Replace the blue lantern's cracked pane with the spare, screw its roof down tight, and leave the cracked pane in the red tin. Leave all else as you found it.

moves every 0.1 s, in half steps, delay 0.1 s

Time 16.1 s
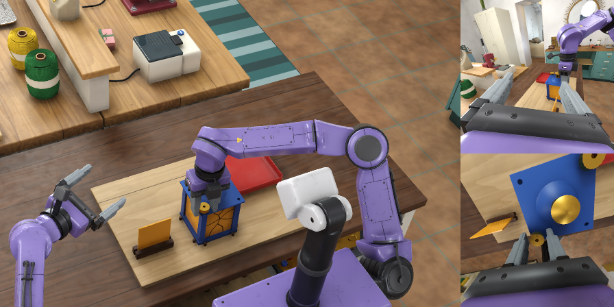C546 R524856546500600500598500521038e607788543 L468815525558507581577529443094e453848406

R500498500500638500500
R500500500500638500500e492480467
R500500500500638500500
R500500500500638500500
R500500500498638500500
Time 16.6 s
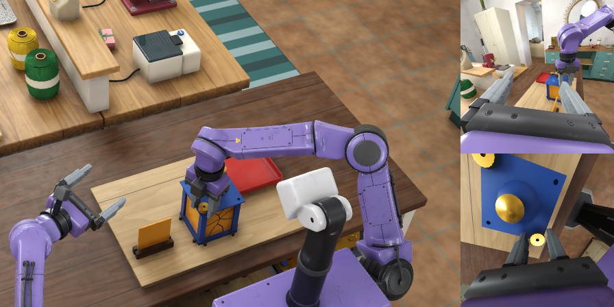C546 R523856546500600500570501428038e605784537 L468815525558507581577529443094e453848406

R502500500498638500500
R502500500498624500474e490482461
R502500500500550500500
R500498500502462500500
R500498500502396500500
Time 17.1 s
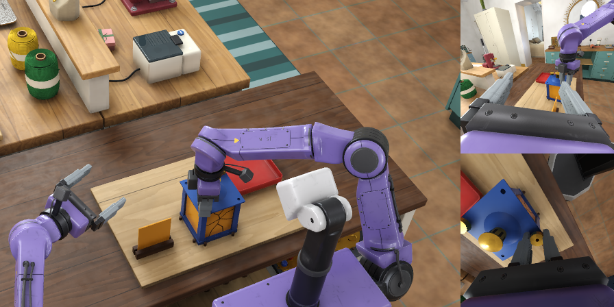C546 R524856546500600500518500402025e604782532 L468815524558507581577529443094e453848406

R500498500500370500500
R500498500500362500500
R500498500500362500500
R500498500500362500500e506516528
R500498500500362500500
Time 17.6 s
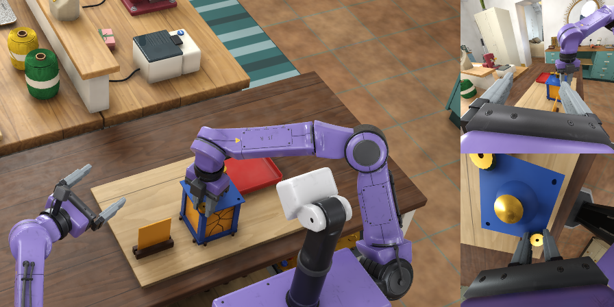C546 R524856546500600500592500460025e606786540 L468815525558507581577529443094e453848406

R500498500500362500500
R500498500500362500500
R500498500500362500500
R500498500500362500500
R500498500500362500500e503514516
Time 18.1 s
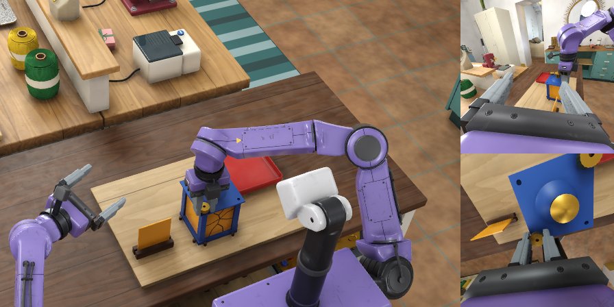C546 R523856546500600500583500556025e607790545 L468815525558507581577529443094e453848406

R500498500500362500500
R502500500500360500500
R502500500500360500500
R502500500500360500500
R502500500500362500500
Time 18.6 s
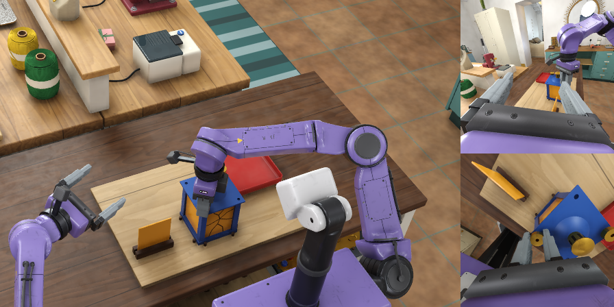C546 R523856546500600500496500600025e607793549 L468815525558507581577529443094e453848406

R502500500500362500500e500508508
R502500500500362500500
R502500500500362500500
R502500500500362500500
R500500502500362500500
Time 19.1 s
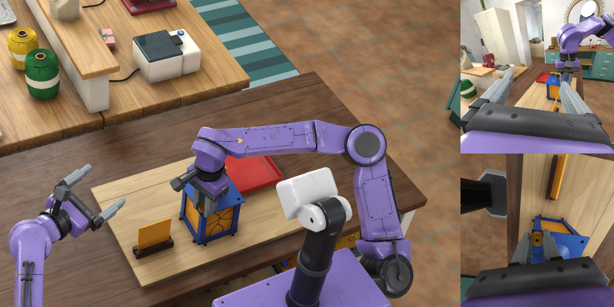C546 R523856546500600500413500550025e607795551 L468816525558507581577529443094e453848406

R500500502500360500500
R500500502500360500500
R500500502500362500500
R500500502500362500500
R500500502500370500500e500502502
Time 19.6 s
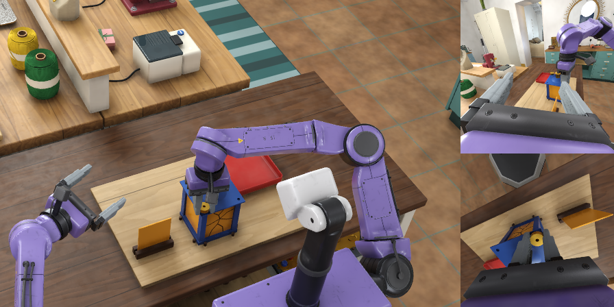C546 R524856546500600500412500453025e607798553 L468815525558507581577529443094e453848406

R500500502502406500500
R500500502502448500500
hold
hold
R500500502500500500500
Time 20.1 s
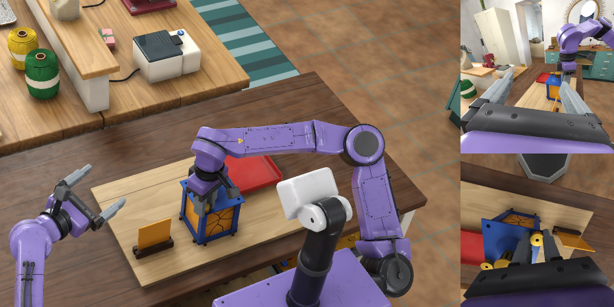C546 R524856546500600500439500421025e607798553 L468815525558507581577529443094e453848406

hold
R500500502500524500513
R500500502500568500500
R500500500500608500500
R500498498500630500500
R502498498500636500500
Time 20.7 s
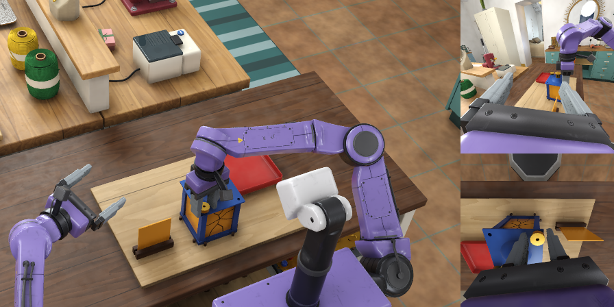C546 R523856546500600500413500452038e607797553 L468816525558507581577529443094e453848406

R502500500500638500500
R500500500500638500500e501488488
R500500500500638500500
R500500500500638500500
R500500500500638500500
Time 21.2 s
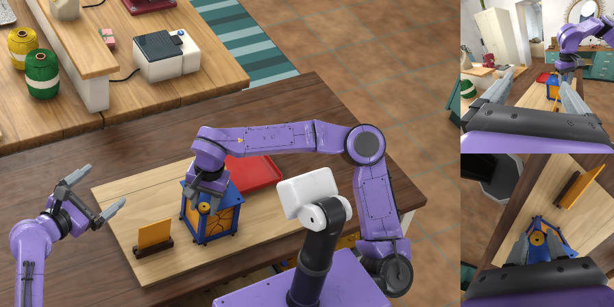C546 R524856546500600500412500548038e607795551 L468816525558507581577529443094e453848406

R500500500500638500500
R500500500500640500500
R500500500500640500500e499484486
R500500500500638500500
R500498500500638500500
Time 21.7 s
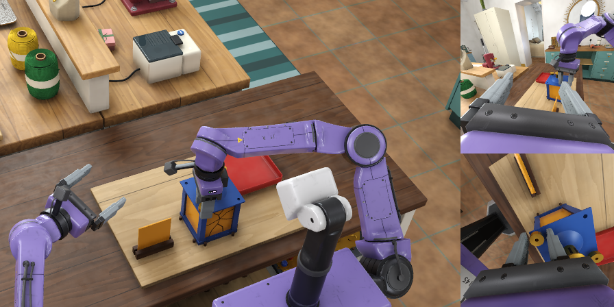C546 R523856546500600500494500600038e607793548 L468815525558507581577529443094e453848406

R502500500500638500500
R502500500500638500500
R500500500500638500500e497482478
R500500500500638500500
R500498500500638500500
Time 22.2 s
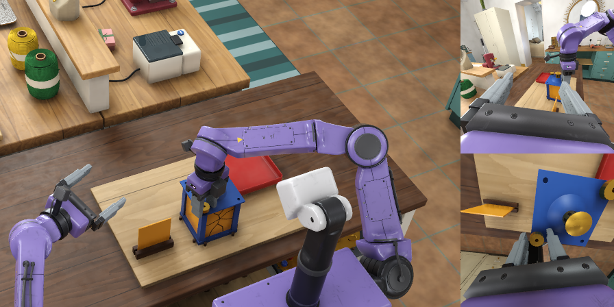C546 R524856546500600500581500558038e607789545 L468816525558507581577529443094e453848406

R500498500500640500500
R500500500500640500500
R500500500500638500500
R502500500500638500500e494480468
R500498500500638500500
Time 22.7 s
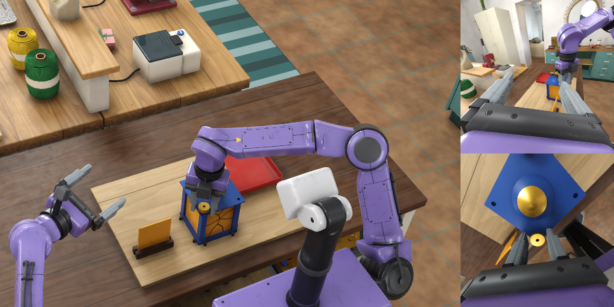C546 R523856546500600500592500462038e606786540 L468815525558507581577529443094e453848406

R500500500500638500500
R500500500500638500500
R500500500498638500500
R502498500500590500474
R502500500500504500500
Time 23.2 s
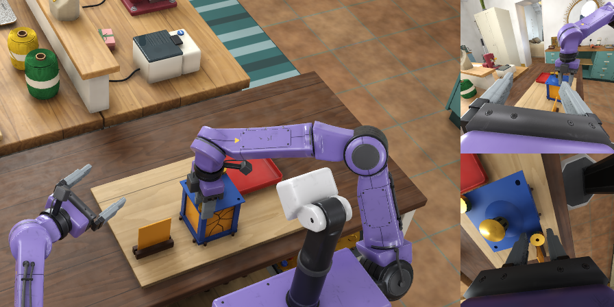C546 R523856546500600500518500402038e604782533 L468815525558507581577529443094e453848406

R502500500500426500500e505506516
R500500500500380500500
R500500500500366500500
R500500500500362500500
R500500500500362500500
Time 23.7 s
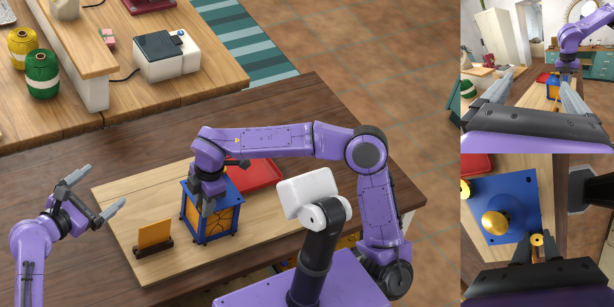C546 R523856546500600500568500427026e606785538 L468815525558507581577529443094e453848406

R500500500500362500500
R500500500500362500500
R500500500500362500500e505516522
R500500500500362500500
R500500500500360500500
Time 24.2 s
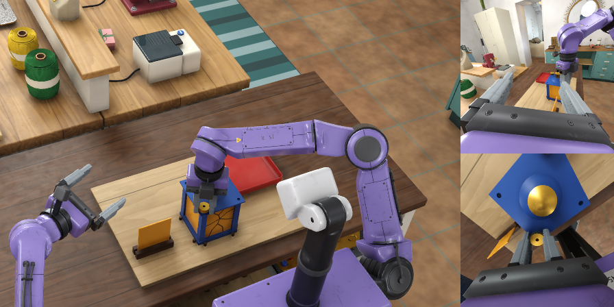C546 R523856546500600500598500519026e607789544 L468815525558507581577529443094e453848406

R500500500500360500500
R500500500500362500500
R500500500500362500500e501512514
R500500500500362500500
R500500500500360500500
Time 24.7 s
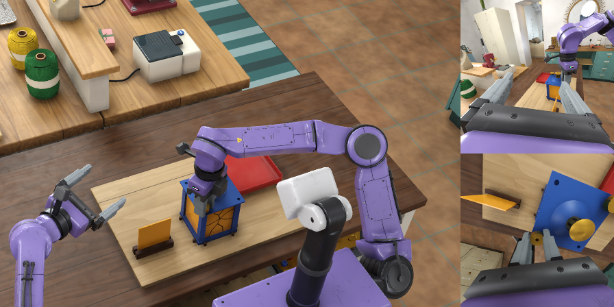C546 R524856546500600500536500593026e607792548 L468815525558507581577529443094e453848406

R500500500500362500500
R500500500500362500500
R500500500500362500500
R500500500500362500500
R500500500500362500500e502506506
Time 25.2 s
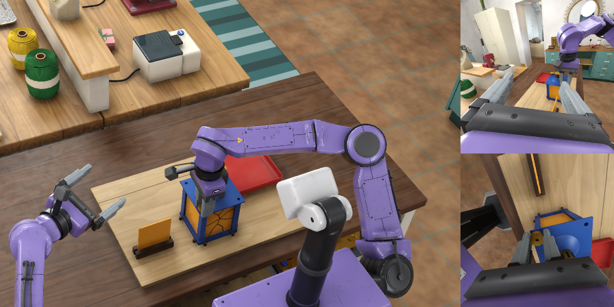C546 R524856546500600500440500580026e607795551 L468815525558507581577529443094e453848406

R500500500500360500500
R500500500500360500500
R500500500500360500500
R500500500500362500500
R500500500500362500500
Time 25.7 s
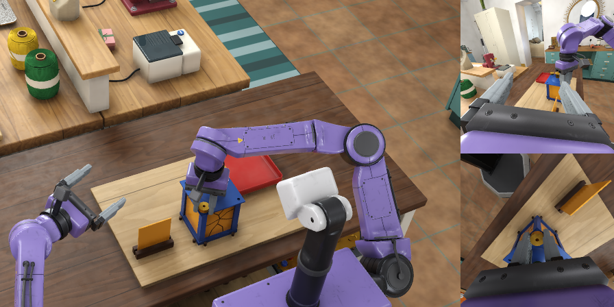C546 R523856546500600500400500492026e607797552 L468815525558507581577529443094e453848406

R500500500500362500500
R502500500500386500500
R502500500500428500500
hold
hold
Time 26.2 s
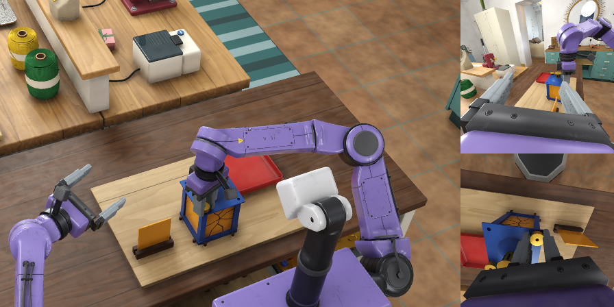C546 R523856546500600500437500423026e607798554 L468816525558507581577529443094e453848406

hold
hold
R502500500500546500512
R502500500500590500500e500492492
R500500500500624500500
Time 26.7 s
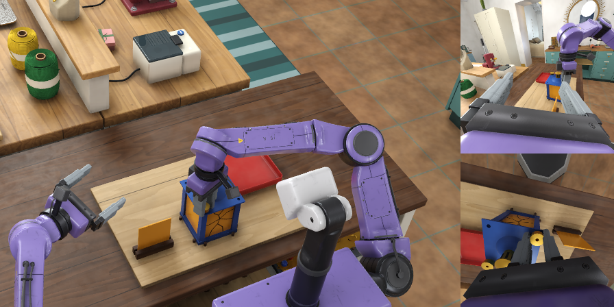C546 R524856546500600500429500430038e607798553 L468815525558507581577529443094e453848406

R500498500500634500500
R498498500500638500500
R500500500500638500500
R500500500500638500500e501488490
R500500500500638500500
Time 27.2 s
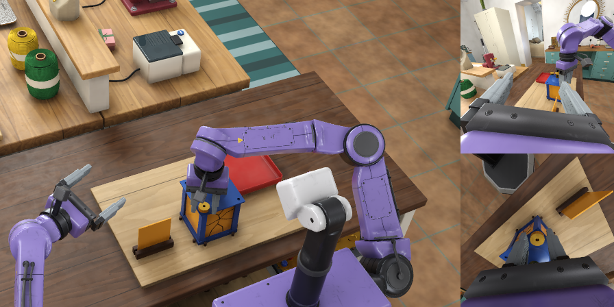C546 R524856546501600500402501520038e607796552 L468815525558507581577529443094e453848406

R500500500500640500500
R500500500500640500500
R500500500500638500500
R500500500500638500500
R502500500500638500500e501484484
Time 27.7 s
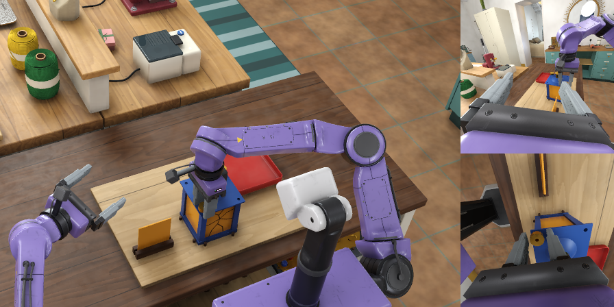C546 R523856546500600500465501594038e607794550 L468815525558507581577529443094e453848406

R502500500500638500500
R500498500502638500500
R500498500502640500500
R500500500500640500500
R500500500500638500500
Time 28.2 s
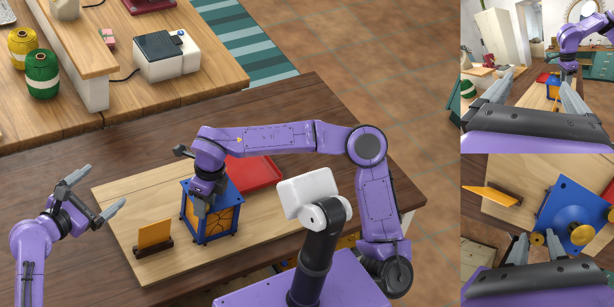C546 R523856546500600500561500579038e607791546 L468815525558507581577529443094e453848406

R500500500500638500500
R500500500500638500500e497482476
R500500500500638500500
R502500500500638500500
R500498500500638500500
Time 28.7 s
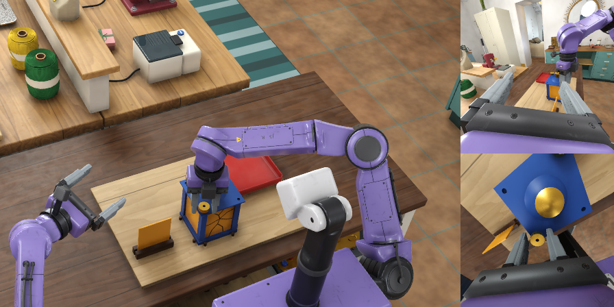C546 R523856546500600500600500491038e606787542 L468815525558507581577529443094e453848406

R502498500500640500500
R500500500500640500500e494478468
R500500500500638500500
R500500500500638500500
R500500500500624500474
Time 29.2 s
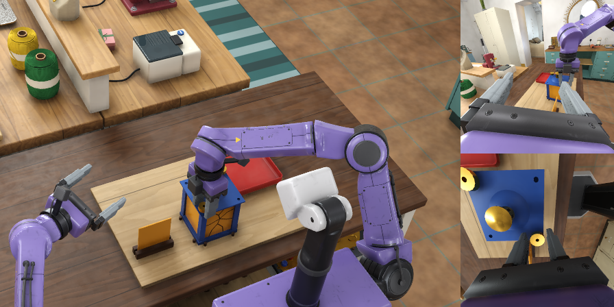C546 R523856546500600500545500411038e605783535 L468815525558507581577529443094e453848406

R500498500500548500500
R500500500500462500500
R500500500500396500500e509514525
R500500500500370500500
R500500500500362500500
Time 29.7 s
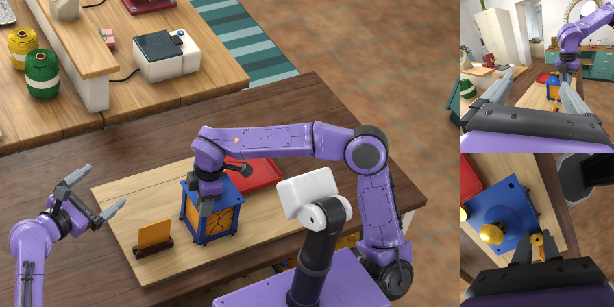C546 R523856546500600500543500410026e605784537 L468816525558507581577529443094e453848406

R500500500500362500500
R500500500500362500500
R500500500500362500500e505516524
R500500500500362500500
R500500500500362500500
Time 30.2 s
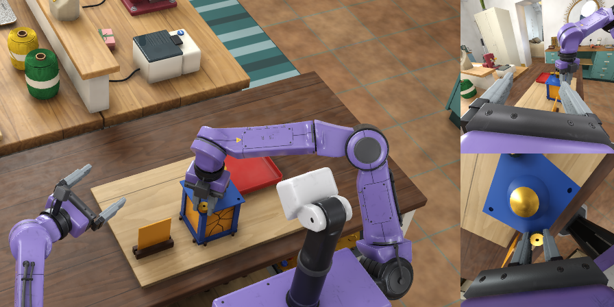C546 R523856546500600500599500488026e606788543 L468815525558507581577529443094e453848406

R500500500500362500500
R500500500500360500500
R500500500500360500500
R500500500500360500500e501512514
R500500500500362500500
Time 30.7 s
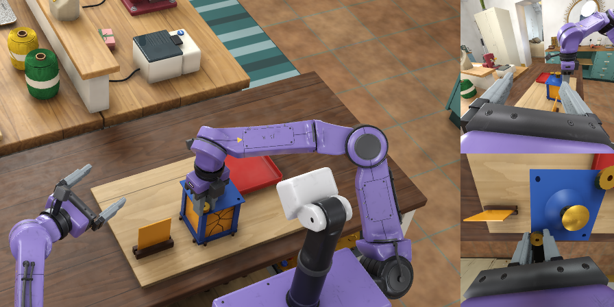C546 R523856546500600500562500578026e607792547 L468815525558507581577529443094e453848406

R500500500500362500500
R500500500500362500500
R500500500500362500500
R500500500500360500500
R500500500500360500500
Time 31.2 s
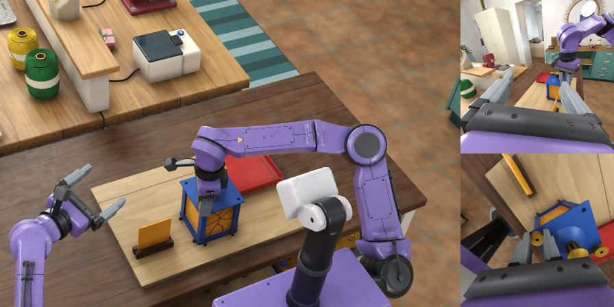C546 R524856546500600500467500594026e607795550 L468815525558507581577529443094e453848406

R500500500500360500500e502506506
R500498500500362500500
R500498500500362500500
R500498500500362500500
R500498500500362500500
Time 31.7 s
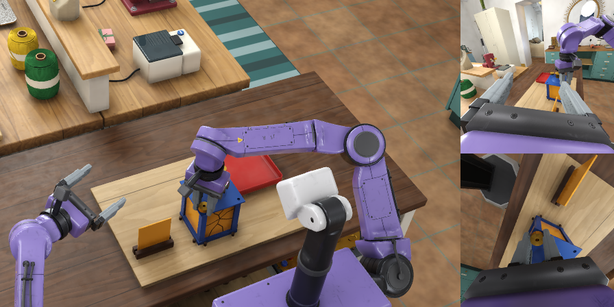C546 R523856546500600500402500522026e607796552 L468815525558507581577529443094e453848406

R500496500500360500500
R502498500500360500500
R502498500500368500500
R502498500500406500500
hold
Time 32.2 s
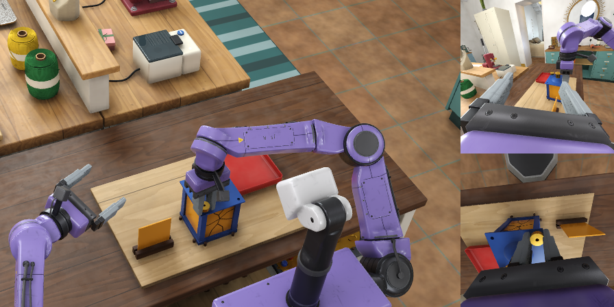C546 R524855546500600500428500430026e607798553 L468815525558507581577529443094e453848406

hold
R500500500500496500500
hold
hold
R500488500
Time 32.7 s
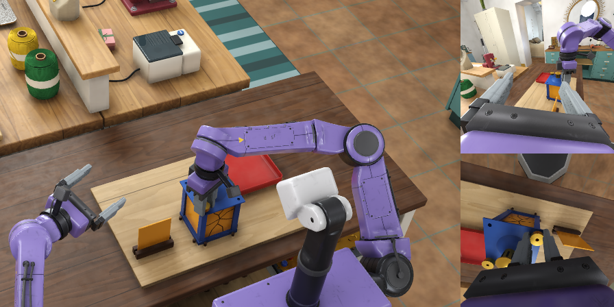C546 R524855546500600500439500421026e607798553 L468815525558507581577529443094e453848406

R500474500500504500500
R500454500500524500500
R502440500500546500500
R510436507500566500500e512470475
R521440515500576500500
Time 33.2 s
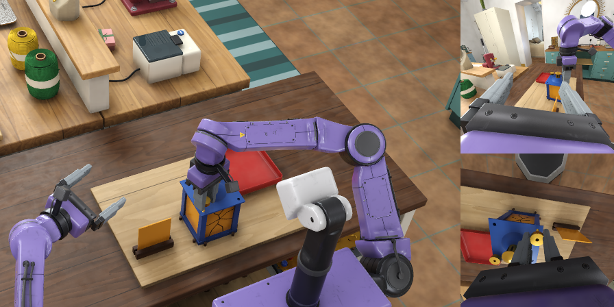C546 R524848546500600500427500432026e608795550 L468815525558507581577529443094e453848406

R540458530500582500500
R558476543500584500500
R569490552500584500500
R573498556500584500500
R575500557500584500500
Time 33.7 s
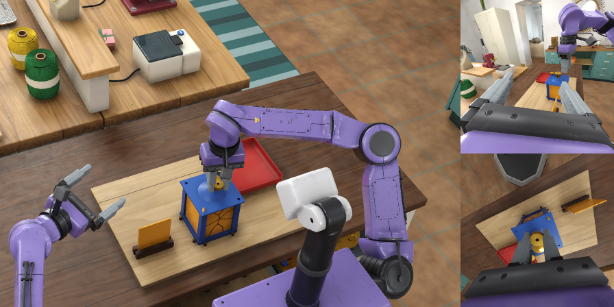C546 R533841554500600500401500485026e619792551 L468815525558507581577529443094e453848406

R575502555500584498500
R573502554500586498500
R569506552500586498500
R565514550500586500500
R559522546500584500500
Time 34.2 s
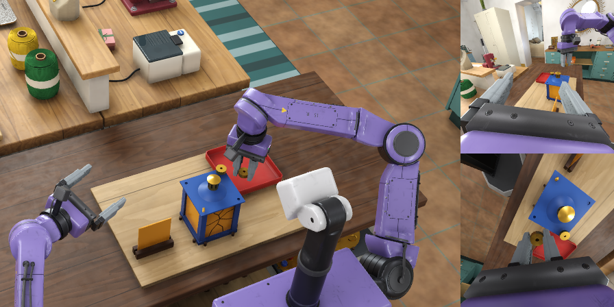C546 R549841566500600500411500546026e632794552 L468815525558507581577529443094e453848406

R554534541500584500500
R550544537500584498500
R542554533500584500500e536518506
R536562528500584500500
R531572524500584500500
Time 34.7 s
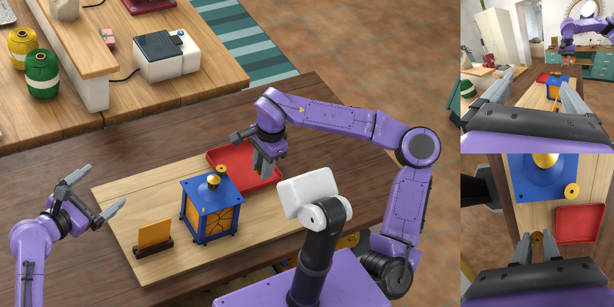C546 R560850574500600500455500589026e642798554 L468815525558507581577529443094e453848406

R527580520500586500500
R525584518500586500500
R523586517500586500500
R523586515500584500500
R521586515500582500500
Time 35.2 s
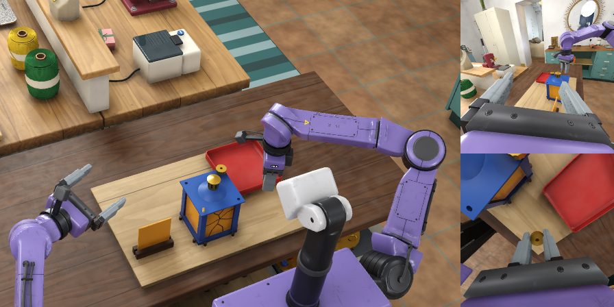C546 R565867578500600500515500599026e646804557 L468815525558507581577529443094e453848406

R517582513500572500500
R513574511500558500500
R510568507500536500500
R506560502
R504542500
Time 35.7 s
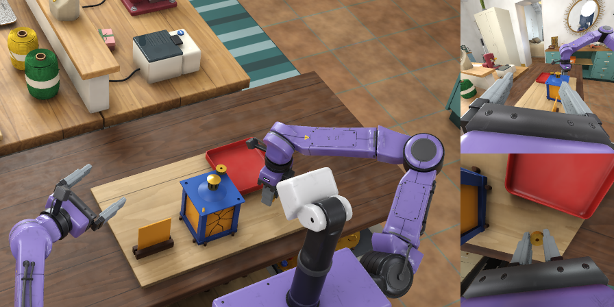C546 R568884581500600499556501583026e647810560 L468815525558507581577529443094e453848406

R500524500
hold
R500504500500500500516
hold
hold
